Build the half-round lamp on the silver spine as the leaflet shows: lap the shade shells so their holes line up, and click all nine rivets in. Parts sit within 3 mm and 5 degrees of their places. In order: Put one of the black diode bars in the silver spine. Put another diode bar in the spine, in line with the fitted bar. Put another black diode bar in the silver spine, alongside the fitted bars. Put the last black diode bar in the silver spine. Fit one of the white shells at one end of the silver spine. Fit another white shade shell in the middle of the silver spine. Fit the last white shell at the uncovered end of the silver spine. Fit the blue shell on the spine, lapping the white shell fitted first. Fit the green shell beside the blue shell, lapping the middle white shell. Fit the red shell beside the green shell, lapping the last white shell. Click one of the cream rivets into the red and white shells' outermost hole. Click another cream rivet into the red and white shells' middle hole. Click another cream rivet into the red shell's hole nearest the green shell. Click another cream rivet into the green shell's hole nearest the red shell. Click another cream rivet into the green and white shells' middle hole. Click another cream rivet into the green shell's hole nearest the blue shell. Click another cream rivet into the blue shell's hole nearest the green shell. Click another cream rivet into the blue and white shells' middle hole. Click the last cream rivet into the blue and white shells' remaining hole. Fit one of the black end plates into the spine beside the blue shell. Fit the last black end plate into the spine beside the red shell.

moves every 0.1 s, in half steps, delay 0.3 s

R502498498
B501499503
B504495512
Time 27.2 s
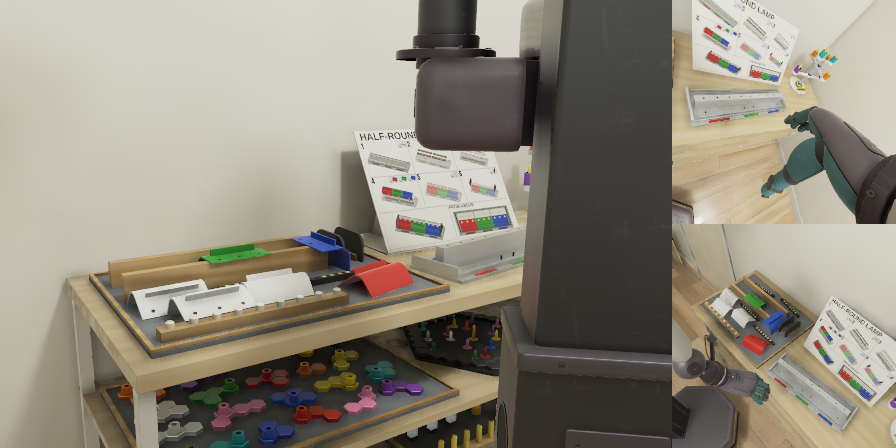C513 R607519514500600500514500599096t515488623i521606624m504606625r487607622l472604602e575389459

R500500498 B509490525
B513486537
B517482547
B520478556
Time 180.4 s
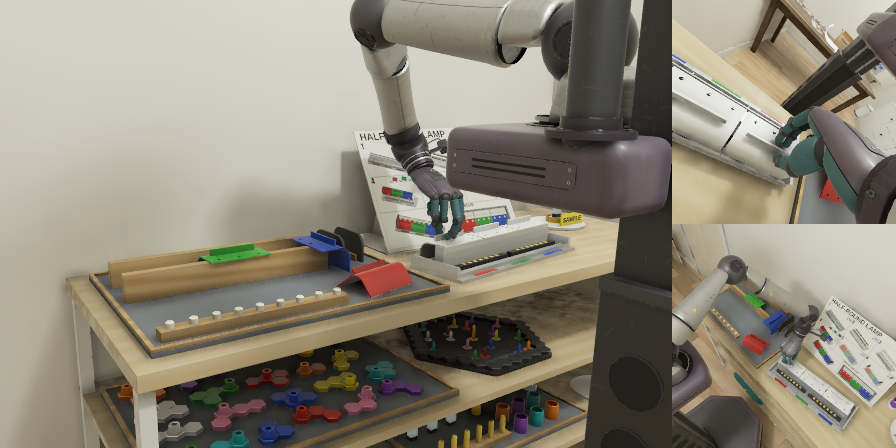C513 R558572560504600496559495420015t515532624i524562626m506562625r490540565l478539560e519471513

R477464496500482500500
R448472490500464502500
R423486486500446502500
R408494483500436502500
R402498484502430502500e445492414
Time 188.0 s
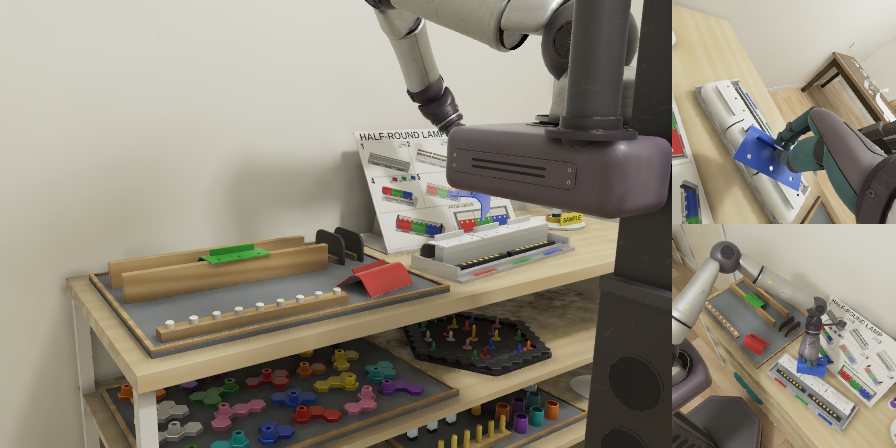C513 R582550579502600503590499456000t515539624i524553626m506553625r490543556l478542551e527458517

R636510540502546500500
R613534532502538500500
R577566522502526500500
R540586510e550576532
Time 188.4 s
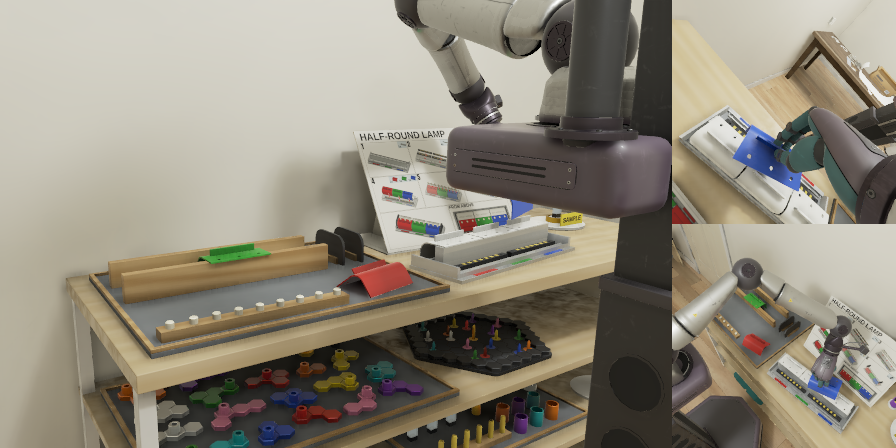C513 R604550587503600503575500434000t515539624i524553626m506553625r490543556l478542551e545464531

R517588503
R506568499
R502540498
R499518496500500500500
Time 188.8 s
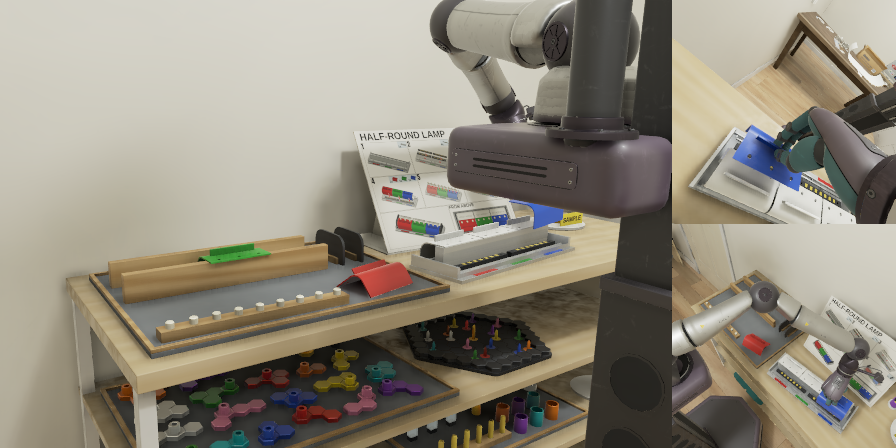C513 R617560590503600503564500423000t515539624i524553626m506553625r490543556l478542551e556475537

hold
R500500498
hold
hold
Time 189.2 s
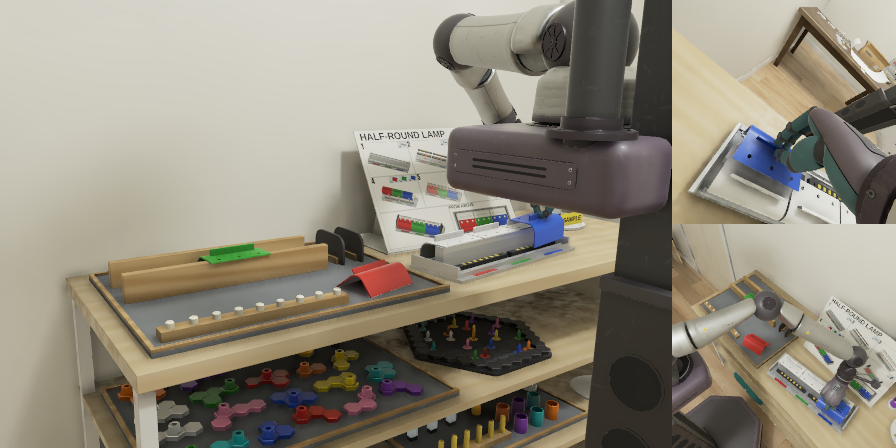C513 R617567590503600503564500423000t515539624i524553626m506553625r490543556l478542551e557479538

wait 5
R497498496
hold
hold
R500498498
hold
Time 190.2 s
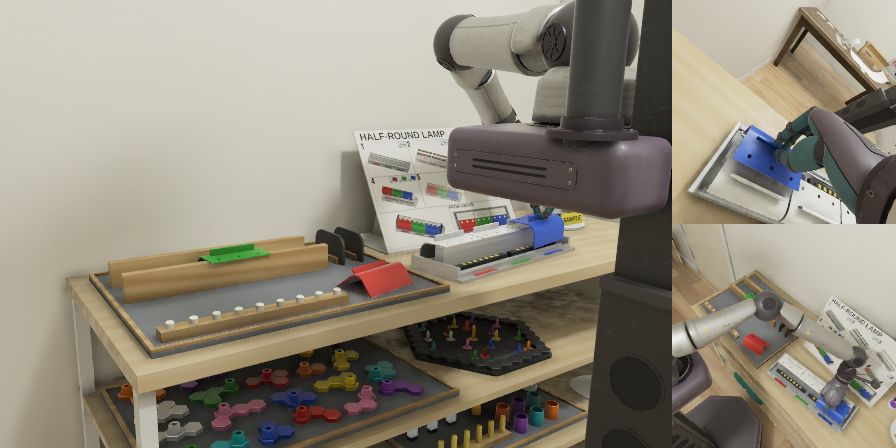C513 R617567590503600503564500423000t515539624i524553626m506553625r490543556l478542551e557479538

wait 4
R502500500500502500500
R504504499498502498500
R504508499
R504510499
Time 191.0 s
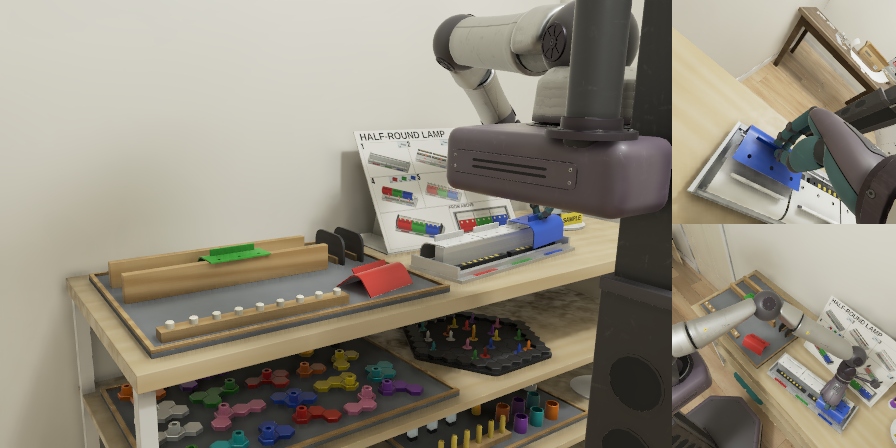C513 R617567590503600503564500423000t515539624i524553626m506553625r490543556l478542551e557479538

R502512500
R502512498
R500510498
R497506496
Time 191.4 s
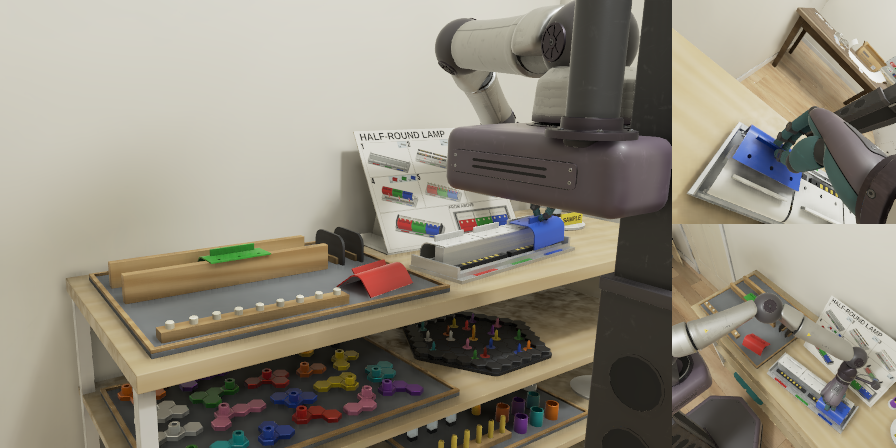C513 R617569591504600502563499423000t515539624i524553626m506553625r490543556l478542551e558481538

R499504496500500502500
R500504498499500504500t501513495
R504504501497500505500
R505504503495500507500
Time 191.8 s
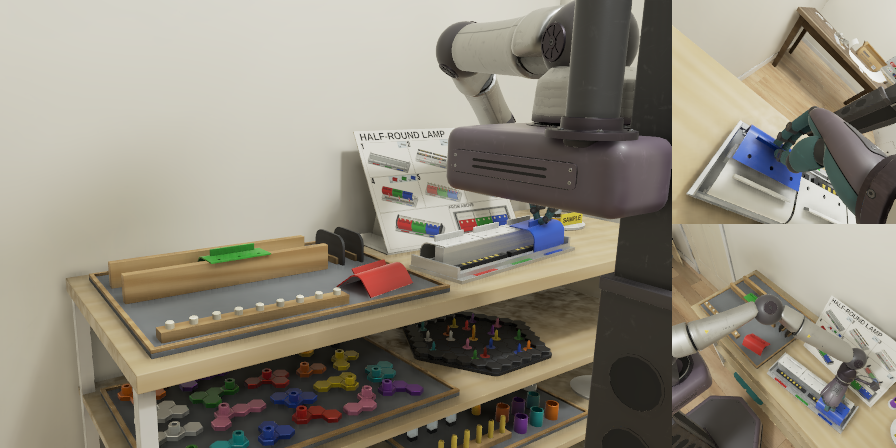C513 R617570590504600502563499423000t515539624i524553626m506553625r490543556l478542551e558482538

R504502501
hold
hold
hold
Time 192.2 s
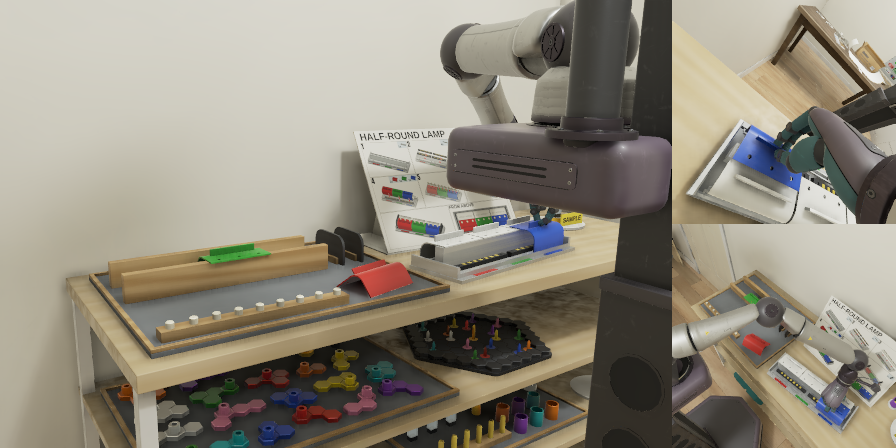C513 R618571591501600500563499423000t515539624i524553626m506553625r490543556l478542551e561483539

hold
Rt500507498i499497499m500497499
Rt500501500i500499500m500499500
Rt500498500i500502500m500502500
Rt500496500i500504500m500504500
Rt500493499i501510499m500509499r500499502l500499501
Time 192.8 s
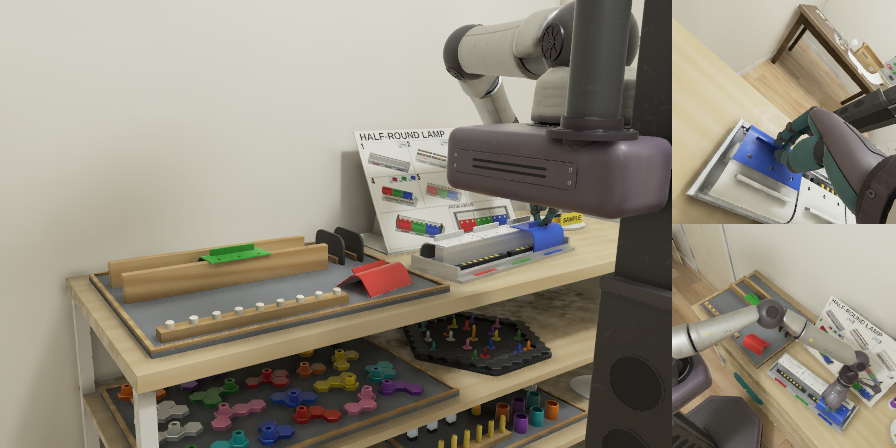C513 R618571591500600499563499423000t515538624i524553626m506553626r490543556l478542551e562483539

Rt500494500i500508500m500507500r500496503l501497503
Rt500498500i500505500r500499505l501498505
Rr500499504
Rr500501505l500500502
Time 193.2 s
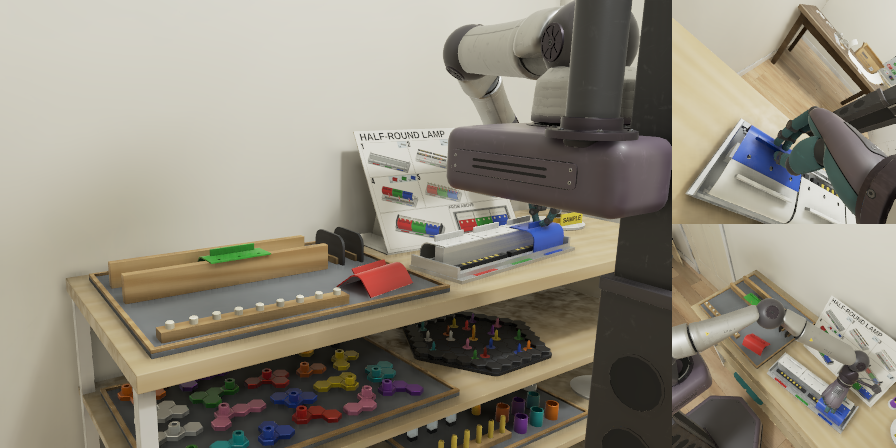C513 R618571591500600499563499423012t514533624i524559625m506560625r490542557l478541551e562483539

Rr500499505l500501503
hold
Rr500500502l500500503
Rr500500501
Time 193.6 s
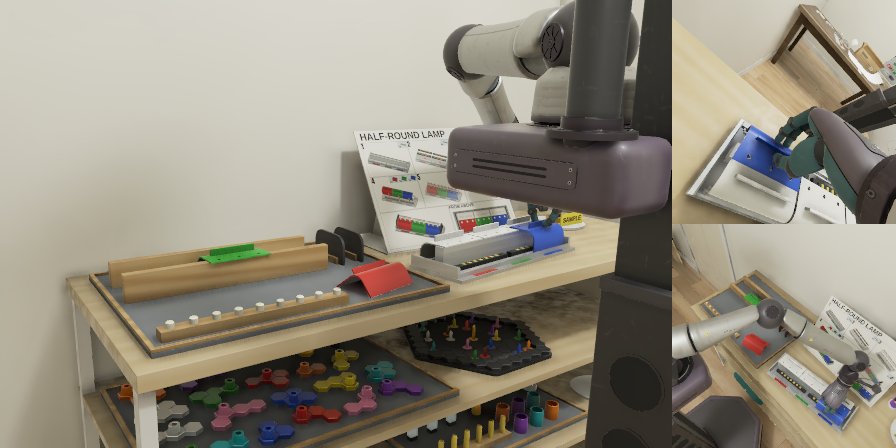C513 R618571591500600499563499423015t514532624i524562626m506562626r490541562l479539556e562483539

hold
hold
R500474498
R493454495500498500500
R463448484500480500500
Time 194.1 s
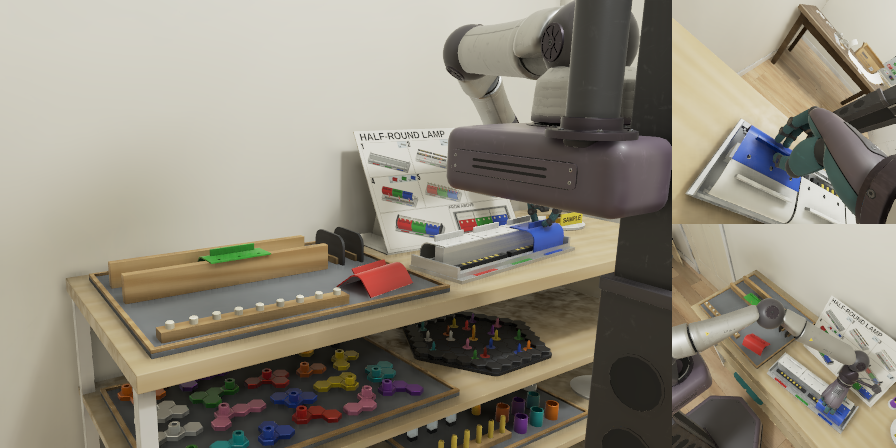C513 R618571591500600499563499423015t515532624i524562626m506562626r490540566l478539559e562483539

R426460470500462500500
R392478457500444500500
R374488448500434500500
R367494445500430500500
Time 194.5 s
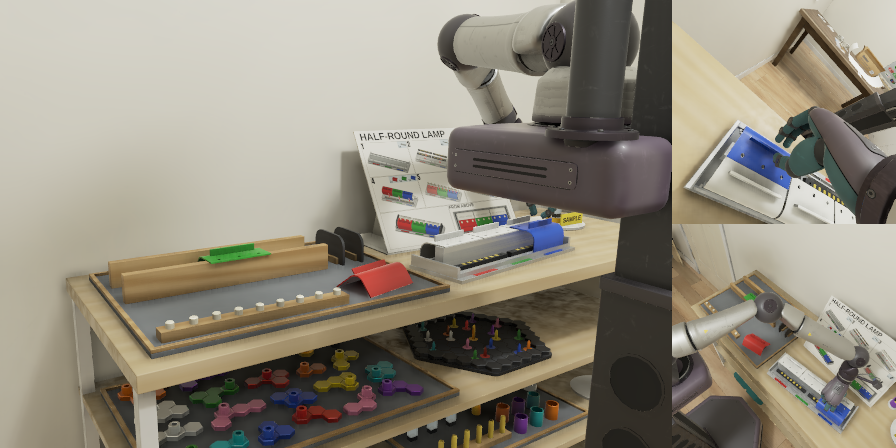C513 R613565589500600499570499428015t515532624i524562626m506562626r490540566l478539559e554476537

R367496443500428498500
R365498445500428498500e378458390
R365500445500428500500
R365500445500428500500
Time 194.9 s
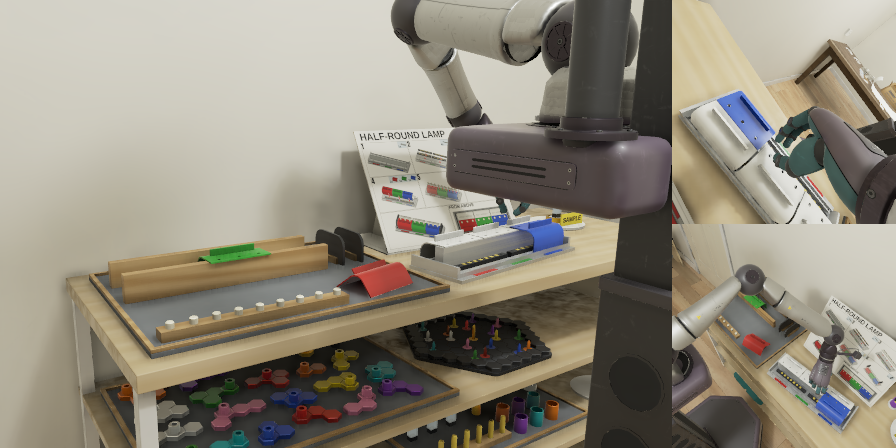C513 R595564583500600500589500454015t515532624i524562626m506562626r490540566l478539559e536468527

R365500445500428500500
R365498445500428500500
R366498447500428500500
R367500445500426500500
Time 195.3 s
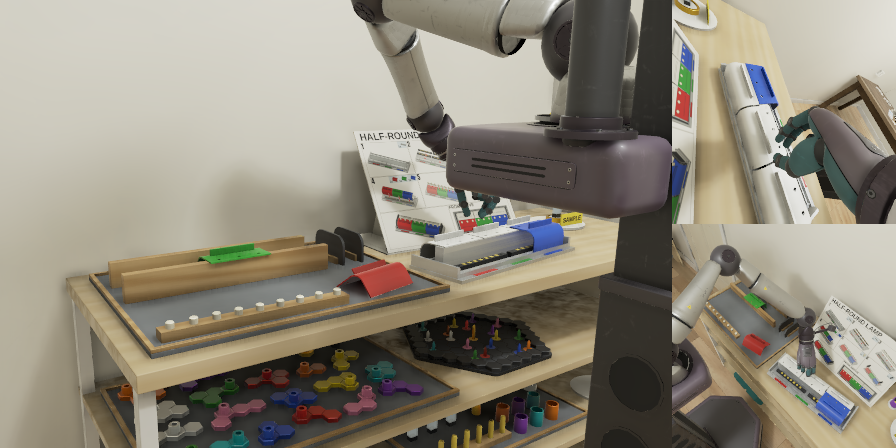C513 R570564573501600500600499498015t515532624i524562626m506562626r490540566l478539559e515459505

R366500447500426500500
R368500447500428500500
R366498447498428502500
R367500445498428502500
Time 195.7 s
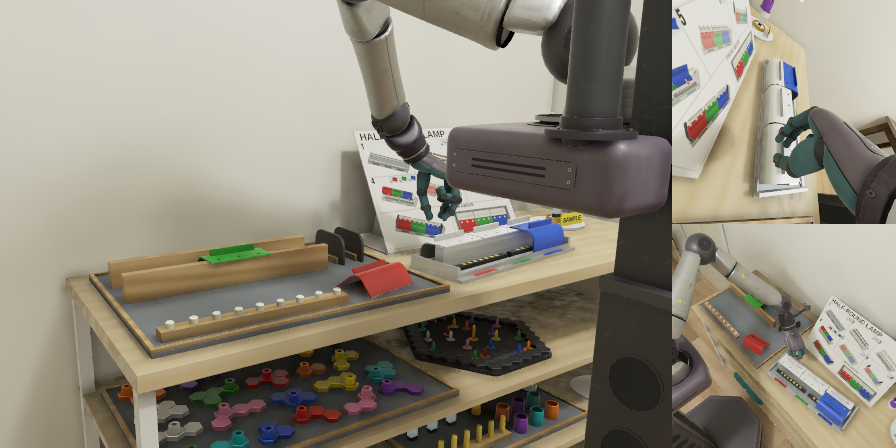C513 R551564566501600500594499534015t515532624i524562626m506562626r490540566l478539559e508455491

R368498447500428500500
R366498447500428500500
R366500447500428500500
R366500447500428502500
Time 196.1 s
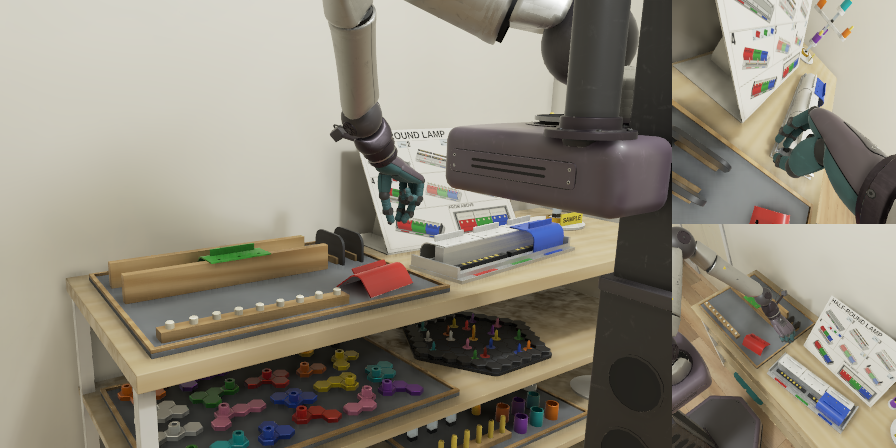C513 R526564557500600500570500572015t515532624i524562626m506562626r490540566l478539559e503450472

R366498447500428502500
R366498447498428502500
R368498447498426500500
R368498447500426500500
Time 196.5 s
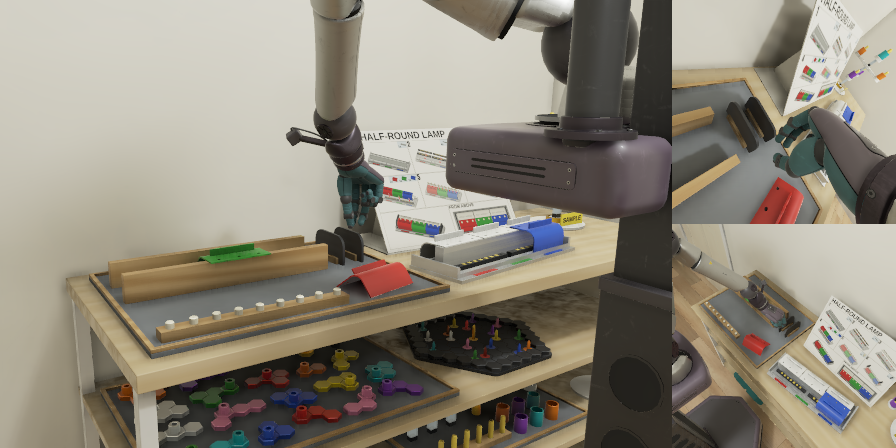C513 R504564548500600500536499593015t515532624i524562626m506562626r490540566l478539559e502448461

R368498447500428502500
R366498447500428502500
R368498447500428502500
R372498450500430500500
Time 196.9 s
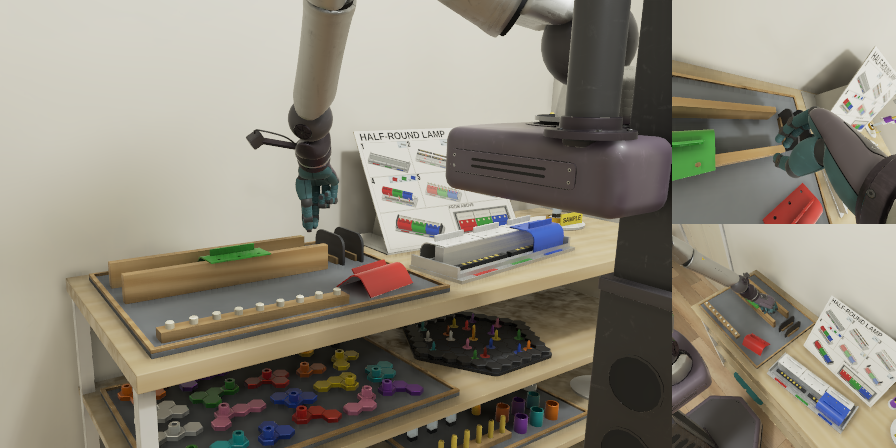C513 R482564540501600500496500600015t515532624i524562626m506562626r490540566l478539559e503446457

R381500453500434502500
R405508463498448502500
R435518474498464502500
R465518486
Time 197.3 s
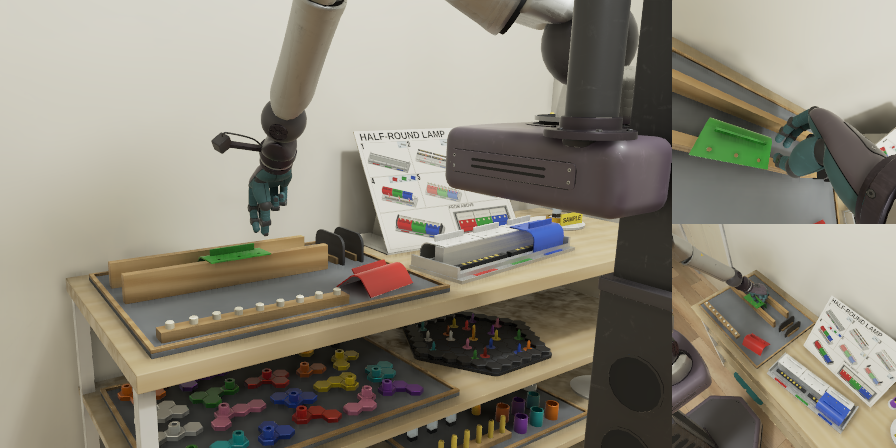C513 R464564533501600500462500593015t515532624i524562626m506562626r490540566l478539559e504444459

R485510492500490502500
hold
hold
R504500499500500500500
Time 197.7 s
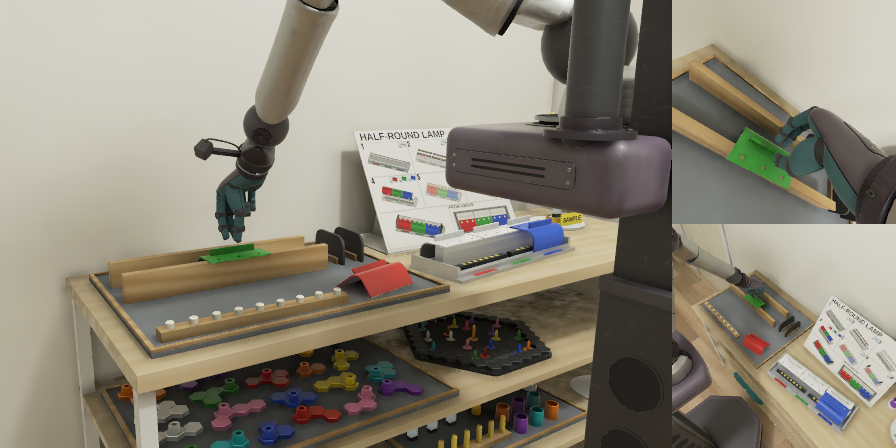C513 R452567529500600500444500583015t515532624i524562626m506562626r490540566l478539559e504446464

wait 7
R504498499
hold
hold
hold
hold
hold
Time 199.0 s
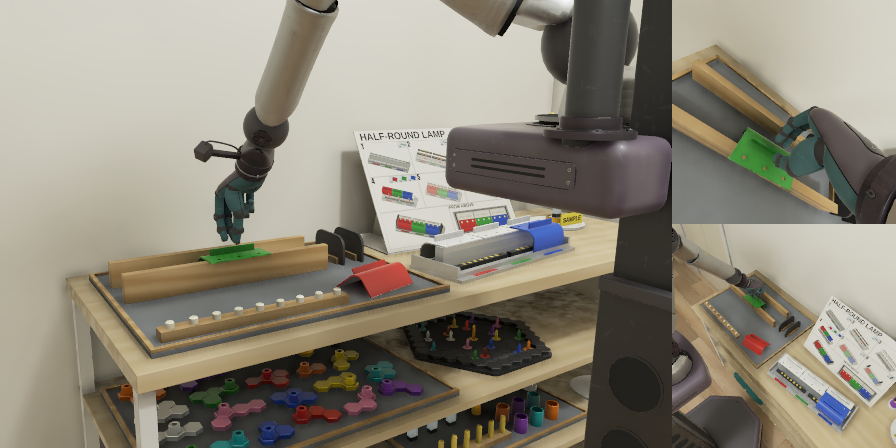C513 R452567529500600500444500583015t515532624i524562626m506562626r490540566l478539559e504446464

R502506500
R502516500
R502524500
R502524498
R502516498
R502508500
R502502500
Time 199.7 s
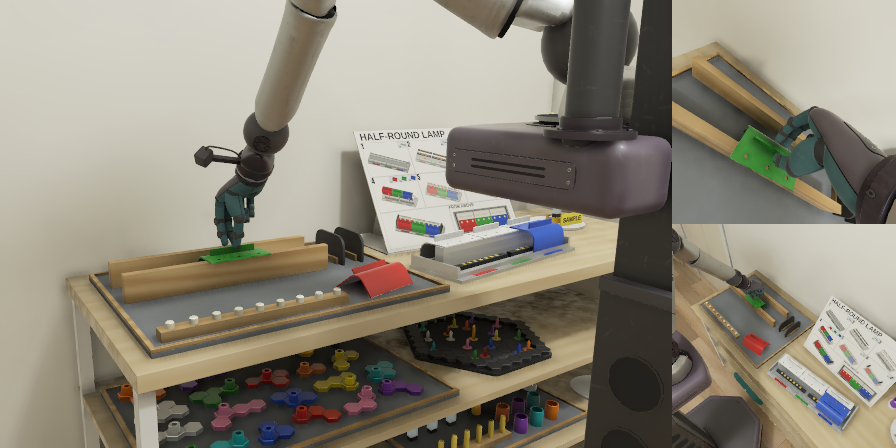C513 R452570529500600500444500583015t515532624i524562626m506562626r490540566l478539559e502448464

hold
hold
R502498500
Rt500505500i500494500m500495500
hold
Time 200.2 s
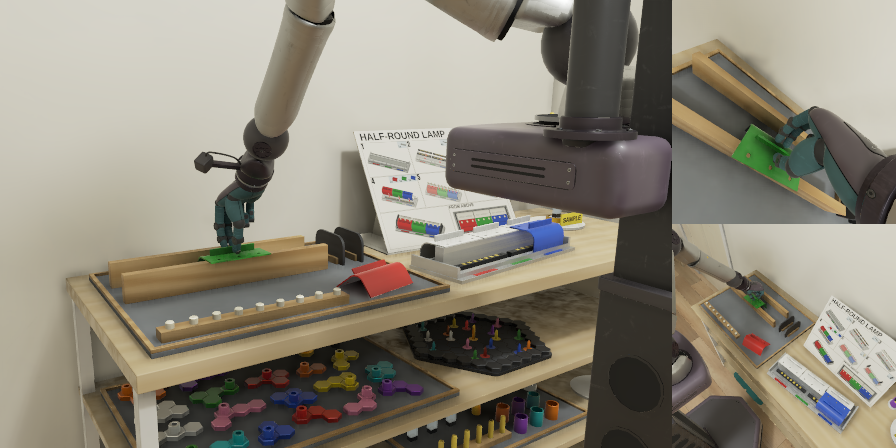C513 R452571529500600500444500583015t515532624i524562626m506562626r490540566l478539559e502450464

Ri500494500m500494500
Rt500504500i500494500m500494500
Rt500504500i500494500m500494500
Rt500504500m500495499
Rt501504498i499497498m500498498
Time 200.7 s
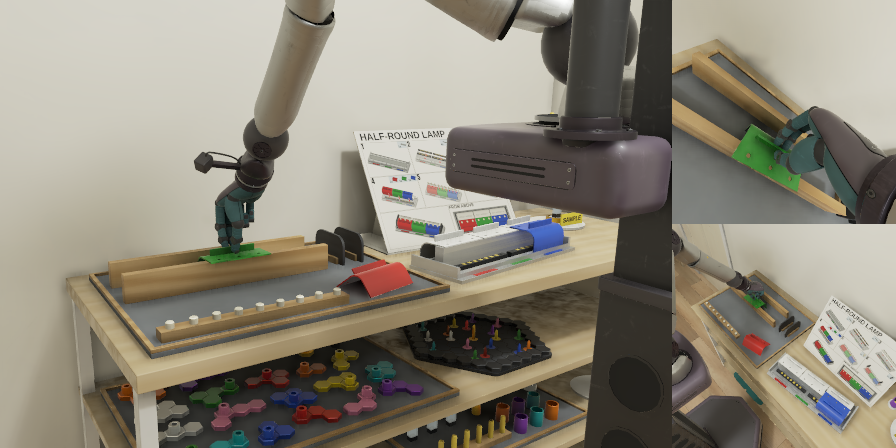C513 R452571529500600500444500583005t515537624i524556626m506556626r490540566l478539559e502450464

Rt501509496i498496497m500497497r500500498l501500498
Rt502514495i498494497m500495497r500500497
Rt502513496l501501497
Rt502512496m499494497r500500497
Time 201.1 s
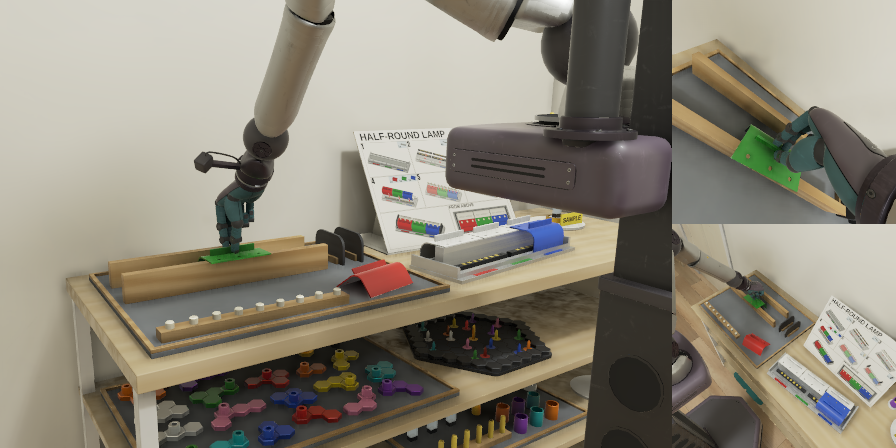C513 R452571529500600500444500583001t515538624i524553625m506554625r490540565l478539559e502450464

Rr500500497l500500498
Rr500500497l500500498
hold
Rr500500497l500501498
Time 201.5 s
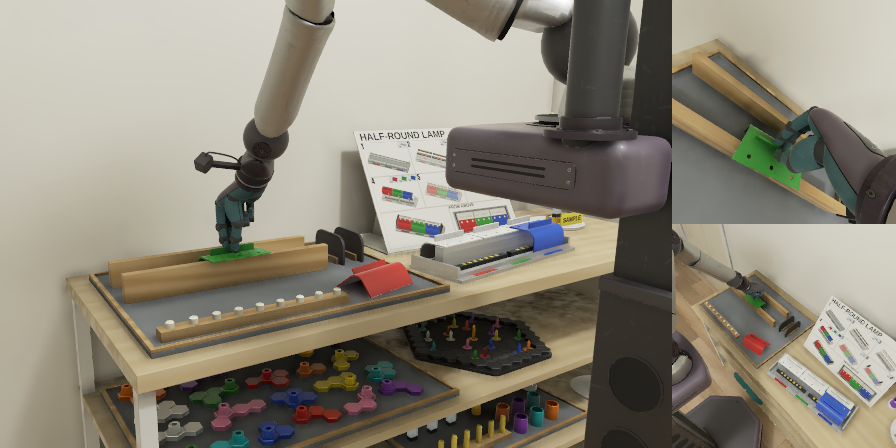C513 R452571529500600500444500583000t515539624i524553626m506554625r490540562l479540556e502450464

R502494500
R502472500
R504442499500502500500r500501498l500501498
R511406502500506500500
R523386504500512500500
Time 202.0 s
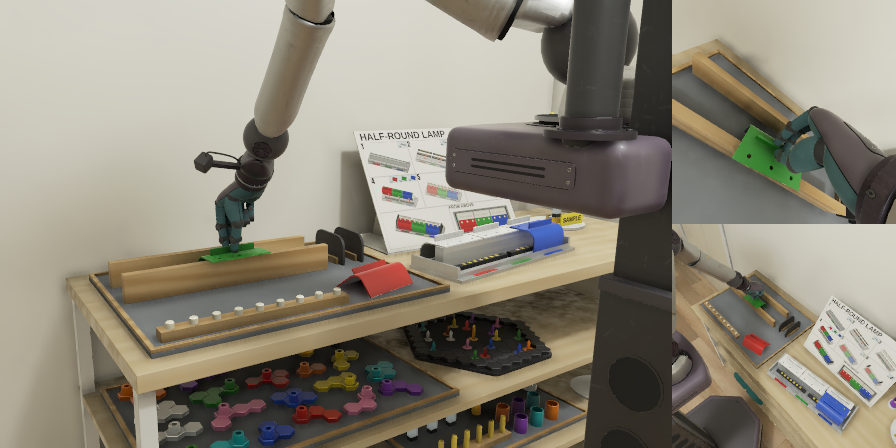C513 R452571529500600500444500583000t515539624i524553626m506554625r490540558l479541553e502449464

R553396514500530500500t501511496r499501499
R583420523500550500500
R607452531498564500500e514476449
R617476533500572502500r500502499e503494455
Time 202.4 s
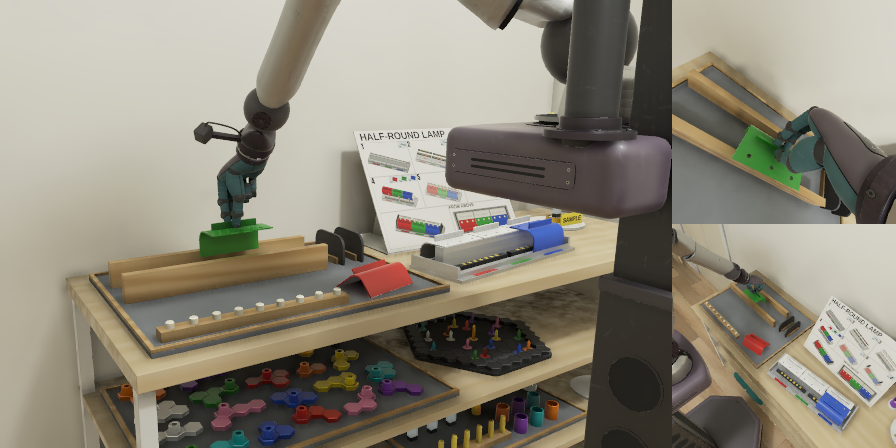C513 R454557529500600500447500585000t515539624i524553626m506554625r490541557l478542551e507440463

R621490535500574502500e496506462
R622496537500576502500
R622498537500576500500
R623498534500574500500
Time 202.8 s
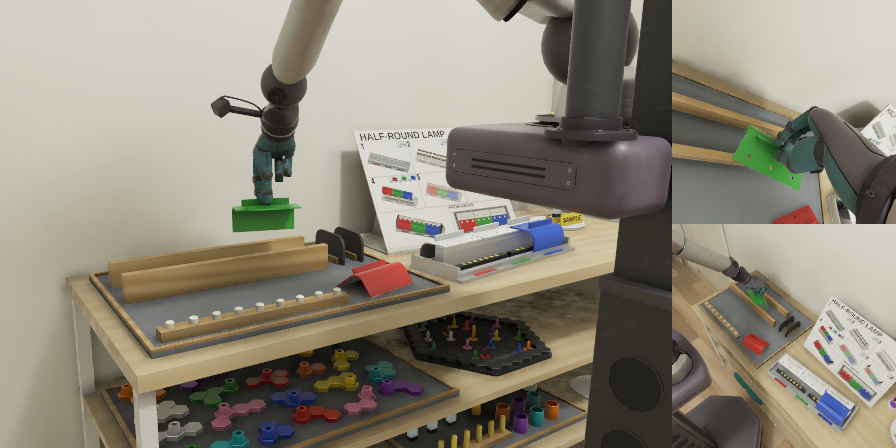C513 R473549535499600500484500599000t514539624i524553625m506554625r490543556l478542551e510434454

R623498534500574500500
R623498534500574500500
R623498534502576500500
R621498535502576500500
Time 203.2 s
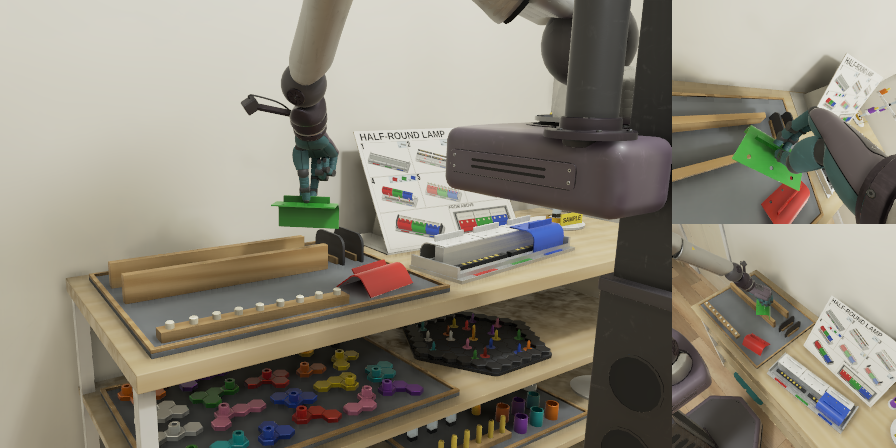C513 R492549540498600500526501597000t514539624i524553625m506554625r490543556l478542551e509436453

R621498535502574500500
R621498535500574500500
R623498534500574500500
R621498535500574500500
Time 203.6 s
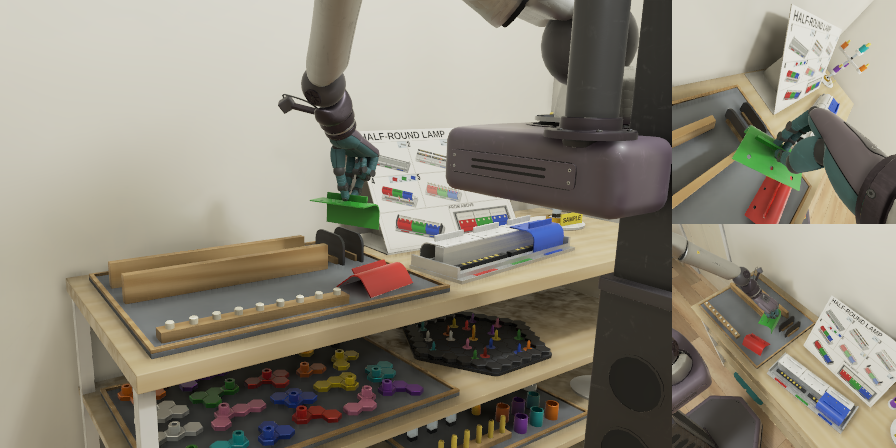C513 R509549545498600501559500581000t514539624i524553625m506554625r490543556l478542551e507438455

R621498535500574500500
R621498535502574500500
R623500534502574500500
R623500534502574500500
